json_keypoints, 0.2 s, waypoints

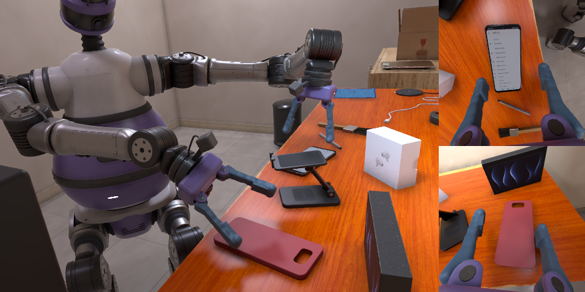R 727 192 55, 65 59 -47, 46 -81 -37, 95. L 488 457 72, -2 -16 -99, -78 -61 12, 94. Camera 1163 8 360, -89 28 -36, 34 94 -9
{"right": {"points": [648.8, 120.8, 111.7, 700.8, 238.0, 76.3, 754.1, 145.7, 34.3]}, "left": {"points": [490.5, 476.0, 190.8, 443.7, 421.5, 79.0, 532.8, 491.6, 65.8]}}

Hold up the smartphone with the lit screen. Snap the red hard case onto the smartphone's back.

{"right": {"points": [647.3, 126.3, 104.0, 700.4, 239.1, 57.8, 757.8, 143.4, 32.1]}, "left": {"points": [487.3, 480.8, 171.9, 438.8, 438.7, 55.6, 534.1, 501.1, 49.2]}}
